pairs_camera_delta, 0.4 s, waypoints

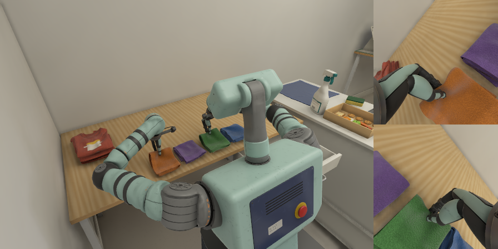R 117 40 1183, 18 94 30, -45 -19 87, 4, tips 13 28 105, 18 43 106, 6 45 105. L -138 133 1060, 17 93 34, 46 23 -86, 5, tips 13 -25 106, 18 -42 105, 4 -42 106. Base. Camera 1523, -4 -84 -55

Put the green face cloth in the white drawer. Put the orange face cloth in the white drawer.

R: position x=+8 y=-46 z=-113 rotation rx=-6.8 ry=+1.4 rz=-0.1 grip=-4 thumb thumb_x=+5 thumb_y=+38 thumb_z=-20 index index_x=-3 index_y=-24 index_z=-14 middle middle_x=-2 middle_y=-11 middle_z=-6 | L: position x=+41 y=-62 z=-90 rotation rx=-6.9 ry=+3.0 rz=-6.0 grip=-5 thumb thumb_x=+5 thumb_y=-41 thumb_z=-21 index index_x=-3 index_y=+24 index_z=-14 middle middle_x=+0 middle_y=+12 middle_z=-7 | base forward=+0 left=+0 turn_left=+0.0
